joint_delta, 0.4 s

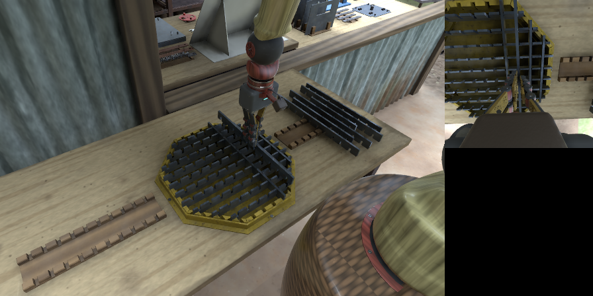R joints 4 32 17 114 -2 16 -7, 513 -37 95, 1 -1 -100, 9 -100 1, 5. Torso joints 382. Base. Camera 13 376 662, 61 -38 -69, -50 -86 3

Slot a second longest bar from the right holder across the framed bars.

R500506503496499495501495 B500500500
